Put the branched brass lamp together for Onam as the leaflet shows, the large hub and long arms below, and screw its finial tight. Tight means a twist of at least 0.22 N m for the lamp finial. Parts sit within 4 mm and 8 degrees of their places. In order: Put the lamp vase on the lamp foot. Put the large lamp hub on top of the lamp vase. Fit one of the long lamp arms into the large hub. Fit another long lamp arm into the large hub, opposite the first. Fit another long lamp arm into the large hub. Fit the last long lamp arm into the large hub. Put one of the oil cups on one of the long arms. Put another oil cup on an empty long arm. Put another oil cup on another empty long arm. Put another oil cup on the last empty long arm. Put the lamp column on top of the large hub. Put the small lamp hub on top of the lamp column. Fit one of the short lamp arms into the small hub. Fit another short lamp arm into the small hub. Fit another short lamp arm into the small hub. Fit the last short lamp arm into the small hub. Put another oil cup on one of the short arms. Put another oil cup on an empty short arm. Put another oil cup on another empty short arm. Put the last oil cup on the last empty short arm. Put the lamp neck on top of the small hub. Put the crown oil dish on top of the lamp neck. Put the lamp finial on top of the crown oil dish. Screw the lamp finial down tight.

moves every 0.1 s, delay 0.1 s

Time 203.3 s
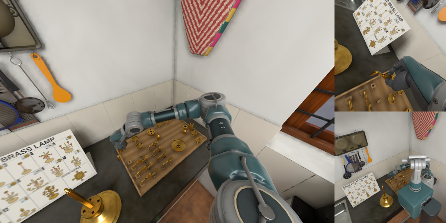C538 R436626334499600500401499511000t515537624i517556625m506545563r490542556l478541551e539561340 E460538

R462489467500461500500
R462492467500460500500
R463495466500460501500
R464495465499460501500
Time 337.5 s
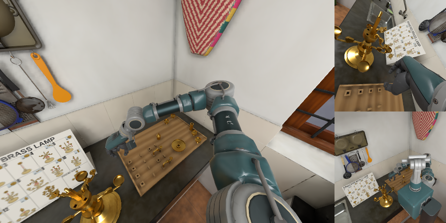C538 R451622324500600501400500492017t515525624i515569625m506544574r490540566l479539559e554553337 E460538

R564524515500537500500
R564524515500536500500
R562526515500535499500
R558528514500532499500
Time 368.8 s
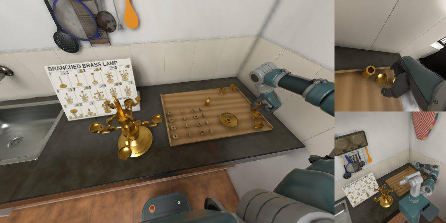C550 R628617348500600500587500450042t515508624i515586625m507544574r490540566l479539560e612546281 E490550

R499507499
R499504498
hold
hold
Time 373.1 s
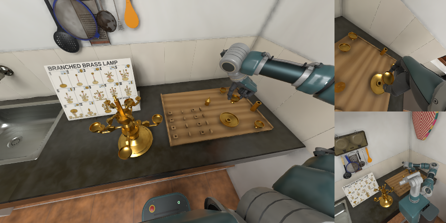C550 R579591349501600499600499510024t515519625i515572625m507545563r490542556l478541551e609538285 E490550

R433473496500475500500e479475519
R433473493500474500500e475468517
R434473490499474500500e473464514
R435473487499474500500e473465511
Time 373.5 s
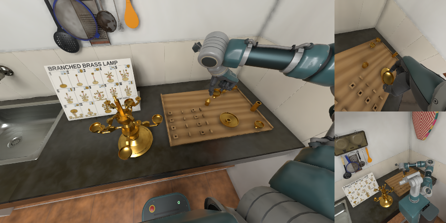C550 R549579347502600499588499548024t515519625i515572625m507545562r490542556l478541551e597525294 E490550

R436472485499474500500e472469510
R436473482500473500500t500518496r500501499e472474509
R437473480500473500500e472478509
R438473477500473500500e472479508
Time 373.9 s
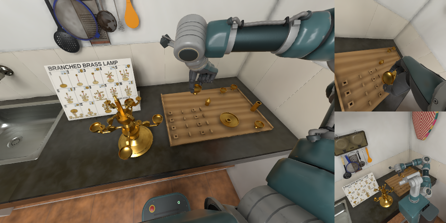C550 R523568341503600500564499577024t515519624i515572625m507545562r490543556l478542551e585513299 E490550

R439473474499474500500e471480506
R439473471499474500500e471480504
R440473469500474501500e470481503
R442473467500474501500e470482502
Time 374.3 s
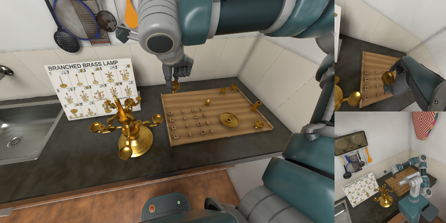C550 R502559332503600500536499593024t514519624i515572625m507545562r490543556l478542551e575506301 E490550

R443473466500475500500e469483501
R443473465500476500500e466484500
R443474464500476500500e465485499
R443476463500476500500e464487499
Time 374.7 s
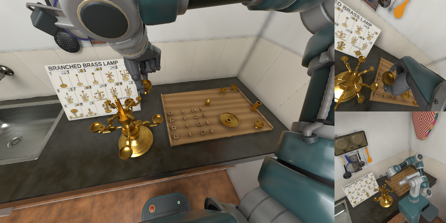C550 R476547317503600501497499600024t514519624i515572625m507545562r490543556l478542551e558497301 E490550

R443481463500477500500e461490499
R445493465499479501500e460494501
R449508468500481501500e461500503
R460524474500483501500e468507507
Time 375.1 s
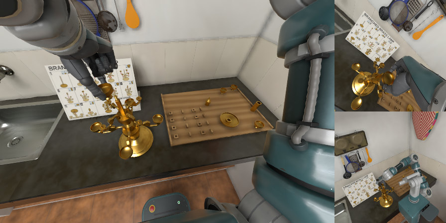C550 R454544303503600502468499595024t514519624i515572625m507545562r490543556l478542551e542494301 E490550

R473535482500485501500e479513511
R486538491500488501500
R495534496500492500500
R499526498500495500500
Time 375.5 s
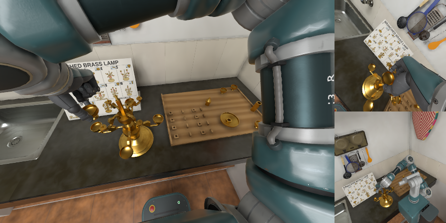C550 R447558298502600503452499588024t514519624i515572625m507545562r490543556l478542551e535499305 E490550

R499518498
R499512498
R500506499
R500502499
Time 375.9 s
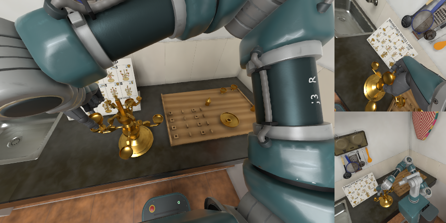C550 R447563298502600503450499587024t514519624i515572625m507545562r490543556l478542551e534501307 E490550

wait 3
R499500499
R499502499499500501500
R499504499
R499505499
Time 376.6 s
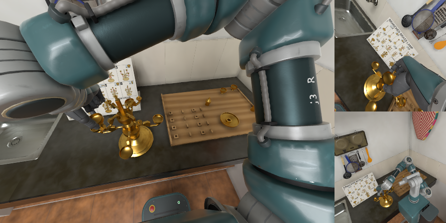C550 R447564298502600502450499587024t514519624i515572625m507545562r490543556l478542551e534501307 E490550

R499505499
R499506498
R500506498
R500506499
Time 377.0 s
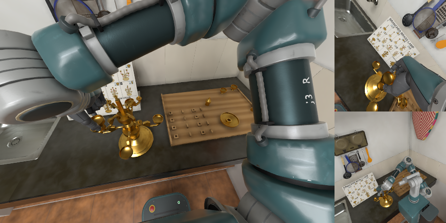C550 R446566298501600502450499587024t514519624i515572625m507545562r490543556l478542551e534503308 E490550

R500505499
R499503499
hold
hold
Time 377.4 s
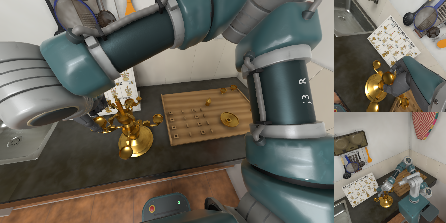C550 R447568298501600502450499587024t514519624i515572625m507545562r490543556l478542551e533503308 E490550

Rt500513497i502486497
Rt500504499i501495499
R500500499500500501500t500499500i500501500
Rt500499500i500502500
R500499499499500501500t500499500i500502500
R499497499t500498500i500502500
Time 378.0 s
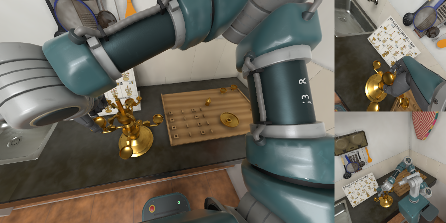C550 R447568298500600502450499587027t514517624i515574625m507545562r490543556l478542551e534504309 E490550

R499492499500500499500t500495500i500506500m500500502r500499501l500499501
R499484498t500490500i500511500m500499506r500499502e501491493
R501468499501501499500m500498507r500498506l501498505
R506454502t501495500m500499507r500499504l501499504
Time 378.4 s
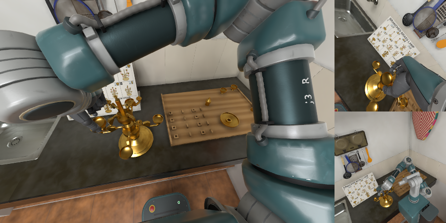C550 R447563298501600501450499587037t514511624i515582625m507544566r490542557l478541552e536500306 E490550

R519447509500501500500m499500506r500497505
R532451516500502500500r500498503l500500502
R546469524r500499503e552503497
R554490528500502500500m500500501r500500502l500500502e559514500
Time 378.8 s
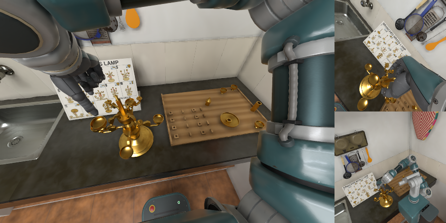C550 R454546302501600502452499588042t515507624i515585625m506543573r490539562l479540556e546498304 E490550

R558509530500502500500l500500502e562524501
R557519530500503500500r500500502e560531499
R555524529r500501501l500500502e558534495
R554525528500502499500r500501501e556536491
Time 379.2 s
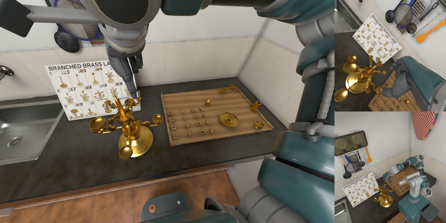C550 R479548316500600501455499589042t515507624i515585625m506543574r490539565l478539558e575510303 E490550

R555525527500503499500e555537485
R556525525500503500500e554540479
R557525523500503500500e552540473
R559525521500503500500e548539467
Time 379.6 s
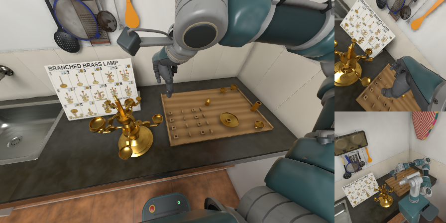C550 R502558327500600501458499591042t515507624i515585625m506543574r490540566l478539559e597525295 E490550

R559525519500503500500e544538462
R560526516500503499500
R560525513500503499500
R561525511
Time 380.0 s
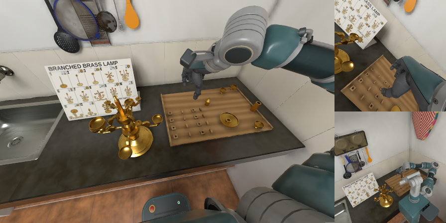C550 R524568334500600501461499592042t515507624i515585625m506543574r490540566l478539559e610537284 E490550

R561525508500502500500
R562525505500503500500
R562525502500503500500
R562525500500503500500
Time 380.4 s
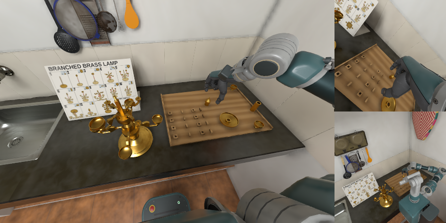C550 R549578338500600500464500593042t515507624i515585625m506543574r490540566l478539559e620550264 E490550

R562525498500503500500e506522453
R563524496500503500500e504522455
R563524494500502500500
R562524493500502500500
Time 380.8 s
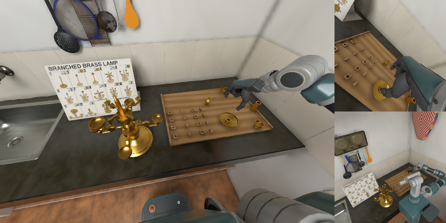C550 R575589338499600500468500595042t515507624i515585625m506543574r490540566l478539559e623558245 E490550

R561525492500503500500
R560525493e498509475
R556527493500502499500e497510483
R550528494500502499500
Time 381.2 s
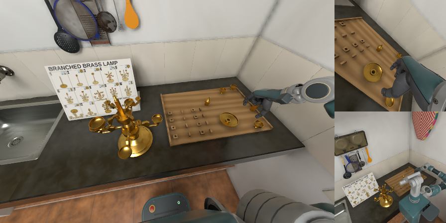C550 R604600335499600500471500596042t515507624i515585625m506543574r490540566l478539559e622563231 E490550

R541528496
R533529496500501500500
R523526497500501500500
R513523498
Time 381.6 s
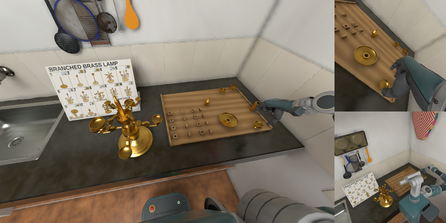C550 R619612333499600500473500596042t515507624i515585625m506543574r490540566l478539559e622565229 E490550

R505518499500501499500
R501513499
R499507499
hold
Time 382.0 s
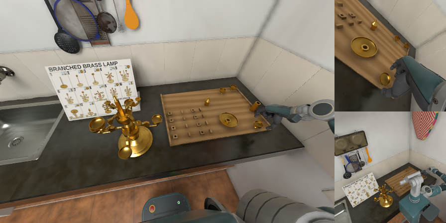C550 R623620332500600499474501597042t515507624i515585625m506543574r490540566l478539559e622565229 E490550

R499500500
hold
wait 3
R498504499t500503500i501497500e500504501
R498508499t500505500i501495500
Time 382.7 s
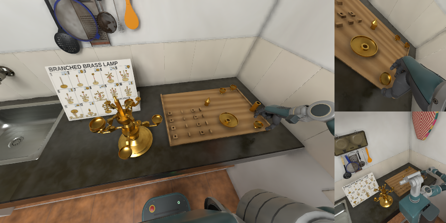C550 R623621333500600500474500597041t515508624i515585625m506543574r490540566l478539559e622565229 E490550

R499510499i500495500
R499509499t500504500i500495500
R499506499t500503500i500495500
Rt500503500i500495500
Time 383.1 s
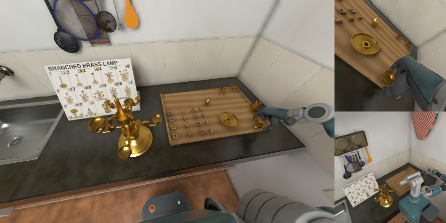C550 R623624332500600499474500597033t515513624i515579625m506543574r490540566l478539559e622565229 E490550

Rt500504500i500495500
Rt500504500i500495500
Rt500504500i500495500
Rt500504500i500495500
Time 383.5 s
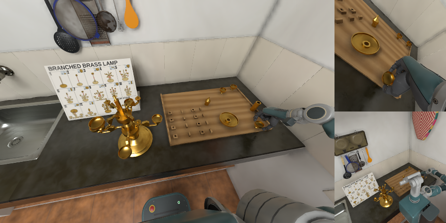C550 R623624332500600499474500597026t515517625i515573626m506543574r490540566l478539559e622565229 E490550

Rt500502500i500497500
Rt501508499i501491498m500500499r500500499l501500499
Rt501515497i502485496m500500497r500500497l501500497
Rt501517497i502483496
Rt501519496i502483496m500500497r500500497
Rm500500497r500500497l500500498
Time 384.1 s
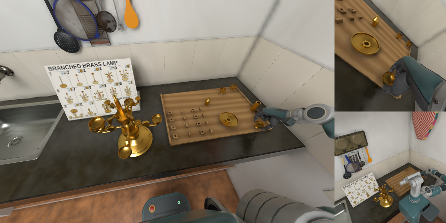C550 R623624332500600499474500597024t515518624i516572625m506543571r490540563l479540557e622565229 E490550

Rm500500497l501500498
Rt501512498i501488498m500500497r500500497l501501498
Rt501507499i500492499m500500497r500500497l500501498
R498499500m500500497l500500498
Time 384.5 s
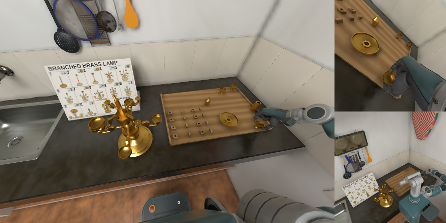C550 R623624332500600499474500597024t515519624i516572625m506543567r491540559l479540554e622565229 E490550

R498499501500500501500m500500497r499501498l500500498
Rm500501498l500501498
R499499500500500500500
hold
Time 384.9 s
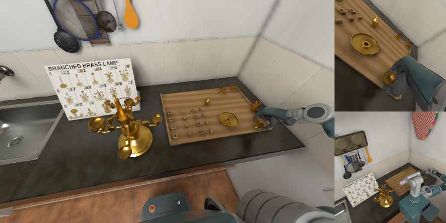C550 R623624333499600499474500597025t516518624i515572625m506544564r490541557l479541552e622565230 E490550

Rt500508499r500502499
R499495499
R499487499
R496473499
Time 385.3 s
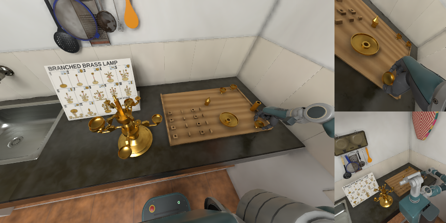C550 R623623333499600499474500597025t515518624i515572626m506544564r490542557l478541551e622565230 E490550

R493456500500501500500
R484444501500502500500t500510499i501490498e500500502
R473439503500503500500t500512498i501488497m500501499
R461443505500503500500t501514498i502487497
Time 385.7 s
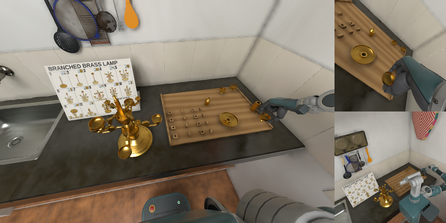C550 R617602334499600500477500597025t515518624i515572625m506545564r490542557l478541551e622564230 E490550

R450452507500503500500t501516497i502485497r500501499
R441462509500502501500t501517497i502484497
R435470509500502501500t501518496i502483496e502491528
R433476509500503501500e501490533
